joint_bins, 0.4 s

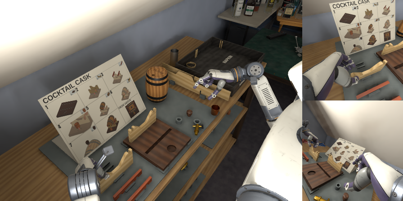R joints -2 26 35 123 88 -78 -22, 444 -306 1011, 34 55 -76, 74 34 58, 46, tips 15 5 125, 15 88 125, 6 44 74, -10 41 66, -21 39 60. L joints 24 46 -20 113 58 -70 42, 535 203 927, -6 -48 -87, -100 3 5, 30, tips 15 -24 124, 21 -69 125, 4 -69 125, -13 -70 122, -28 -72 109. Torso joints 691. Camera 118 442 1653, 48 -58 -66, -77 -63 0

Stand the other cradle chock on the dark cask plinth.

128 128 128 128 128 128 128 122 128 128 128 128 128 128 128 128 128 128 128 128 128 128 128 117 115 116 122 108 142 129 78 128 128 128 128 128 128 128 128 128 128 128 128 128 128 128 128
